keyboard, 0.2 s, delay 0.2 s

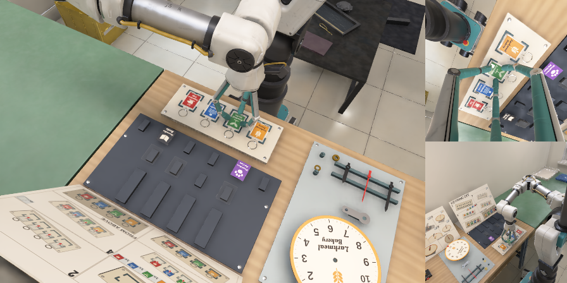R 89 621 433, 0 100 0, -47 0 -88, 30, tips 0 -20 198, 20 10 199, -19 10 199. Camera 644, 3 87 50, 100 -4 0

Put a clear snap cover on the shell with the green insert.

> z4 thumb 0 -2 0 index 4 2 1 middle -4 2 1
